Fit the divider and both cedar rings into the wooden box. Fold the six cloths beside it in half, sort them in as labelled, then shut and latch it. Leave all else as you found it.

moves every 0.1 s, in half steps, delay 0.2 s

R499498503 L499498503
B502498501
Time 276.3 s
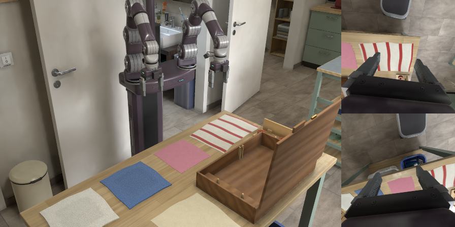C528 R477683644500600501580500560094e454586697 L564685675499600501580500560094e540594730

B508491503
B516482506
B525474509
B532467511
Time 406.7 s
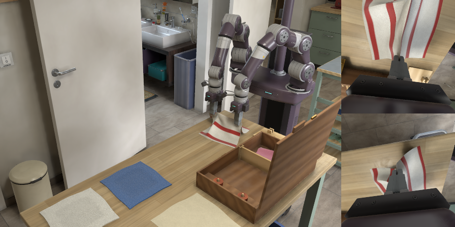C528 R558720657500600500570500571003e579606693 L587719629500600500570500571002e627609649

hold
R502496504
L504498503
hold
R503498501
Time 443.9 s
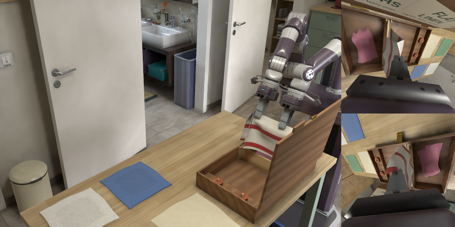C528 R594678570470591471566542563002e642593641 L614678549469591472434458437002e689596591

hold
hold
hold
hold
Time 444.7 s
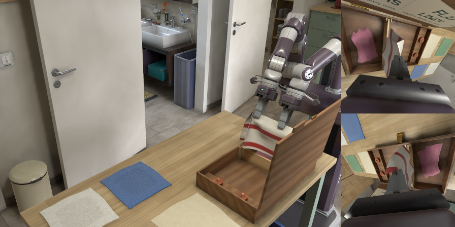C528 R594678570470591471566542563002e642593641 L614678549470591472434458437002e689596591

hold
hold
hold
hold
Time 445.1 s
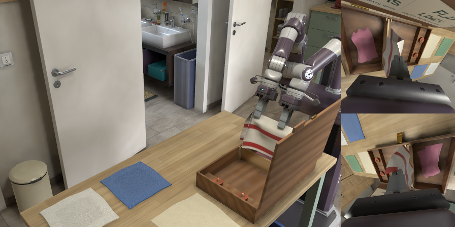C528 R594678570470591471566542563002e642593641 L614678549470591472434458437002e689596591

hold
hold
hold
hold
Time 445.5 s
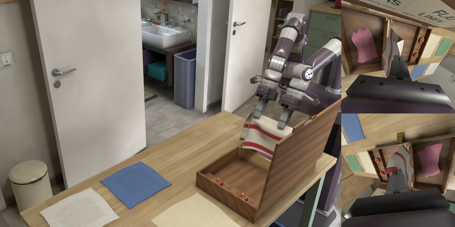C528 R594678570470591471566542563002e642593641 L614678549470591472434458437002e689596591

hold
hold
hold
hold
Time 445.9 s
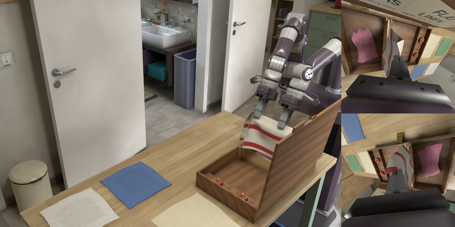C528 R594678570470591471566542563002e642593641 L614678549470591472434458437002e689596591

R489498483497500504500 L489498483497500504500
R476500465495500507500 L476500465494500505500
R468502455493500508500 L468502455492498506500
R466500455493500508500 L468502455493498508500
R468498458493500508500 L470498459491498509500
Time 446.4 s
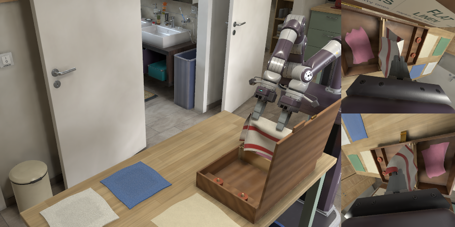C528 R589678564467589468564546562002e640596637 L609678543467589469435455439002e686599588

R470498459491500509500 L471498461491500509500
R466498459491500509500 L467500461493500508500
R461500459491500509500 L461502459493500508500
R458504461493500508500 L459504458493500508500
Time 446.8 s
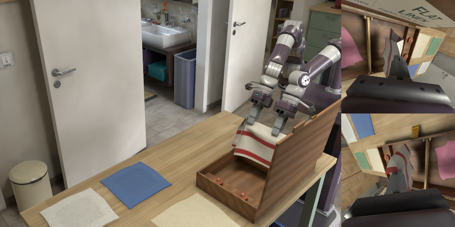C528 R582679555463585464561552559002e636601631 L602679534462586464438448441002e682604584

R458506461493500508500 L460506460492500506500
R458504461493500508500 L460504462490500507500
R460502462493500508500 L460504462491500509500
R466508468493500508500 L465508466495500507500
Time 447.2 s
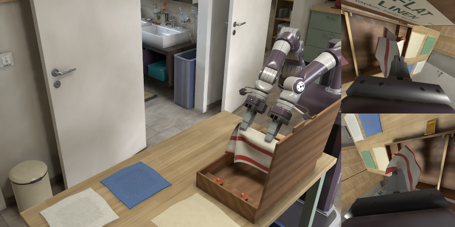C528 R573680546458582460559557557002e632608625 L593680525459582460441442444002e675611580

R470514472494500505500 L472514472496500504500
R471518474496500504500 L474518475496500504500
R471518474496500504500 L474520475496500504500
R474518475496500504500 L473518473496500504500
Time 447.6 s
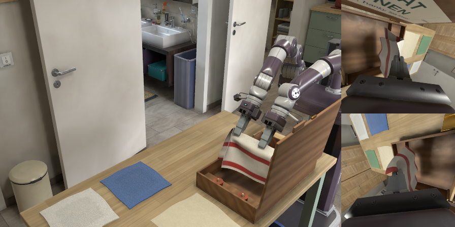C528 R566683539456579458557561555002e628616620 L586683519456579458443439445002e670619576

R475518477496500504500 L476520474496500504500
R482522482 L482522482
R487528488 L490526489
R492528493 L494528492
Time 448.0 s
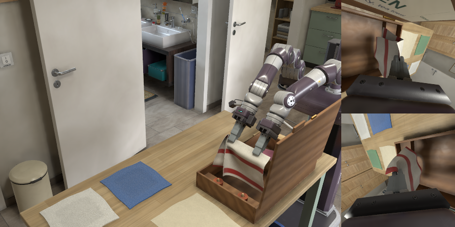C528 R561688534454577456555564554002e624624616 L581688513454577456444436447002e666627573

R495528494 L495530494
R496524497 L498526496
R501522502 L500520500
R504518503 L504518503
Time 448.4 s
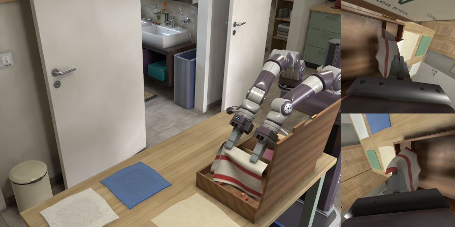C528 R559695533454577456555564553002e622629614 L579695512454577456444436447002e664633571

R504518504 L504516504
R504510503 L504510503
hold
R501498502
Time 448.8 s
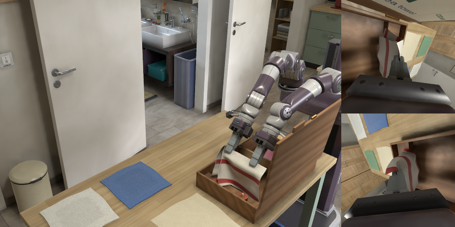C528 R559698533454577456555564553002e622630614 L579698512454577456445436447002e664634571

hold
hold
hold
hold
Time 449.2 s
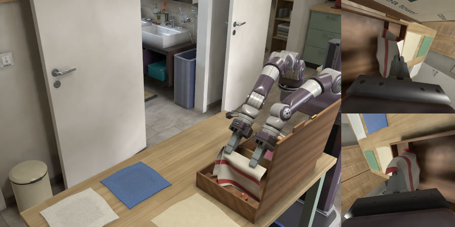C528 R559698533454577456555564553002e622631614 L579698512454577456445436447002e664634571

hold
hold
hold
hold
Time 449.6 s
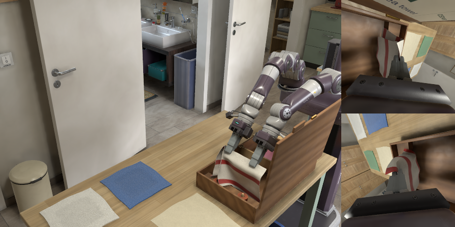C528 R559698533454577456555564553002e622631614 L579698512454577456445436447002e664634571

R508510507 L508510507
R513520512 L513520513
R518526518 L518526518
R522524520502500499500 L522526520504500498500
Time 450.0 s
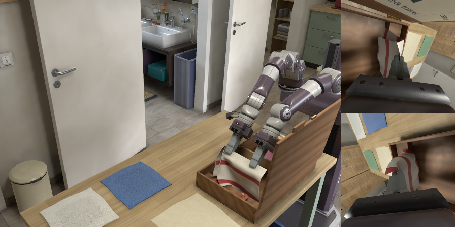C528 R560701534454577456555564553002e623630614 L580701513454577456445436447002e664634571

R523526524504500496500 L524524521504500496500
R522524522506500495500 L522522522504498496500
R522522520506502495500 L522524522504500494500
R522522520506502495500 L522522520505500493500
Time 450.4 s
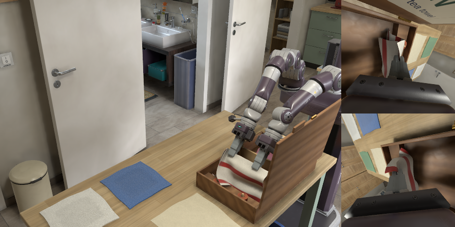C528 R564706538456579457556562555002e624628615 L584706517456579457443438445002e665632573

R522524522505500493500 L522524520508500494500
R522524522507500492500 L522524522508500494500
R523526524509500491500 L525526523507500492500
R523528524509500491500 L525526523508500489500
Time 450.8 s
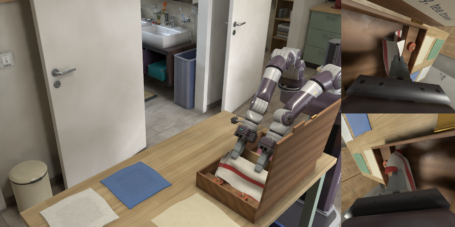C528 R569712542459583461560556557002e624627615 L589712521459583461441444442002e666631573

R523528524509500491500 L523528524509500491500
R522526522509500491500 L523528524511500490500
R524526521511500490500 L525526523510500488500
R525526523510500488500 L524526521510500488500
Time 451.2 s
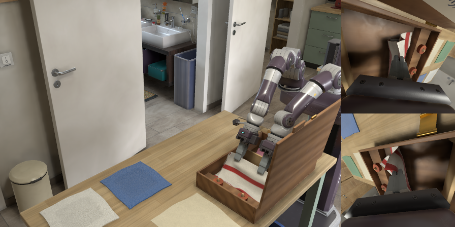C528 R573718547465587467563548561002e625628615 L593718526465588467437452439002e666631574

R525526523510500488500 L522526522511500490500
R522524520511500490500 L522524520511500490500
R522524520511500490500 L522524520511500490500
R522524520511500490500 L522524520509500491500
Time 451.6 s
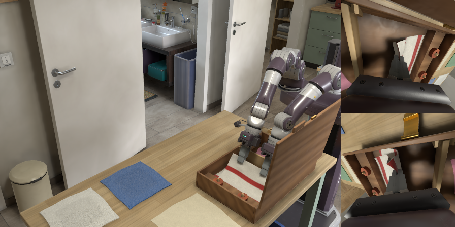C528 R578724551472592474567539564002e624629615 L598723530472592473434461436002e665632573

R522524520508500489500 L522524520508500489500
R518522518509500491500 L521522519509500491500
R518522518509500491500 L520522517509500491500
R517520516507500492500 L517520516509500491500
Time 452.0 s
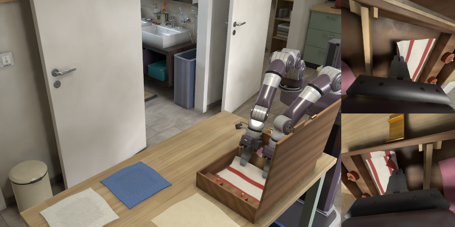C528 R582729555478596480569529566002e624631614 L602729534479596480431470434002e664634573

R513512512504500496500 L513512512
hold
hold
hold
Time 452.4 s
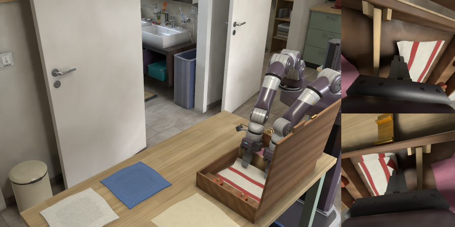C528 R584732557482597483570524567002e624632613 L604732536483597483430476433002e664635573

hold
hold
L500498500
hold
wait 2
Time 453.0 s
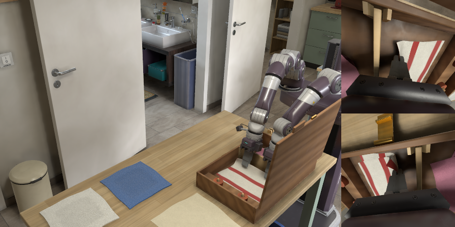C528 R584732557482597483570525567002e624632613 L604732536483597483430476433002e664635573

R501498502500500500514 L501498502500500500513
hold
hold
hold
R504490503501500497500 L504490503502500499500
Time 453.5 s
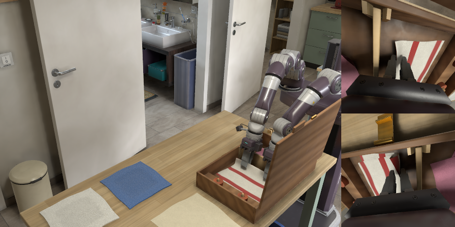C528 R584732557482597483570524567016e624632613 L604732536483597483430476433015e664635573

R507474505504500496500 L507476505503500496500
R506458508506500495504 L507460505504500496505
R505448506504500496500 L505448506504500496500
R504444504503500496506 L504442504504500496503
R504442503503500496500 L504440503503500496500
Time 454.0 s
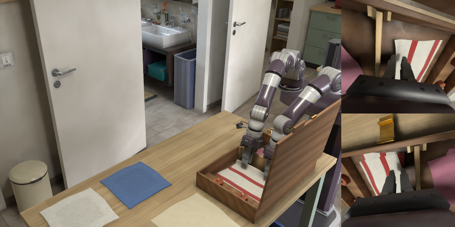C528 R585726558485598486571520568021e624628615 L605726537485598486430479432020e665631573

R513442513504500496509 L513442512503500496509
R528440528504500496500 L530442528504500496500
R542440539504500496510 L540440540504500496510
R547440544 L547438544503500496500
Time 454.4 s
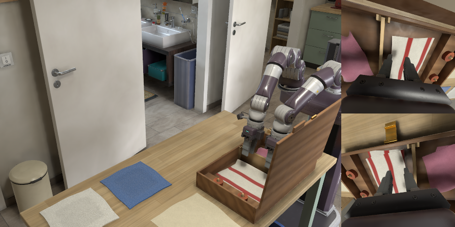C528 R586714559488599488571517568033e627620618 L606714538487598488429483432032e668623575

R538452535504500498500 L537452533503500496500
R518476518 L520476517
R504496504
hold
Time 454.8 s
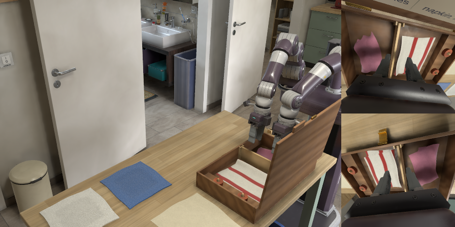C528 R594703567489599490571515569043e631610624 L614703546489599490429485431042e674613579

hold
hold
hold
R504496503 L504496504
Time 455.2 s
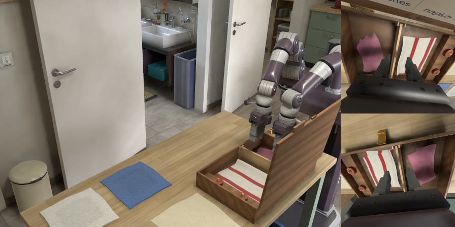C528 R594704567490599491571514569043e631610624 L614704545490599490429486431042e674613579

R504498503
hold
L501498502
hold
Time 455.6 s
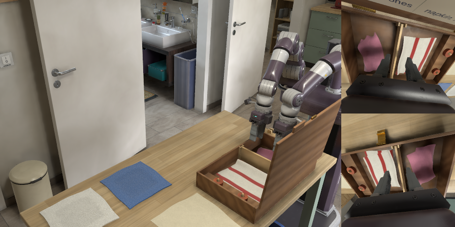C528 R594703567489599491571514569043e632610624 L614703546490599490429486431042e674613580

R504500503 L504500504
R512516510503500496500 L517516516503500496500
R523534520507500492500 L533536530508500494500
R530546523509500491500 L540546538509500491500
R531548525509500491500 L543548541509500491500
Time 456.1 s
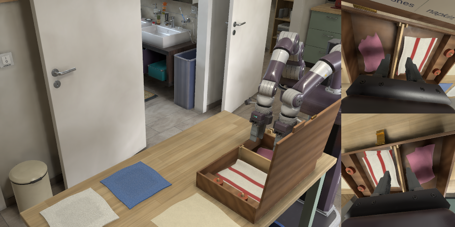C528 R596706568491599492572512569043e631611623 L617706548492599492428488431042e674613580

R531548525509500491500 L543546541509500491500
R531546525507500492500 L542544539509500491500
R520528517504500494500 L527528527
L512510510
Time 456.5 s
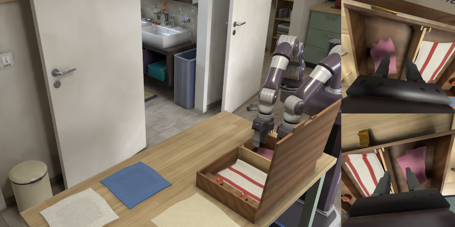C528 R602716573498600499572502569043e631615621 L625716556498600498428497431042e674614581

L504500503
hold
hold
hold
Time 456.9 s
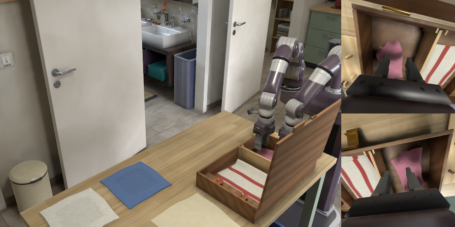C528 R604719574500600500572500569043e631615621 L628719558500600500428500431042e674614581

R502500499 L500498500
R500500500 L499500498
R500500500 L499500498
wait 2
R503516501501488502497 L501516502500488500497
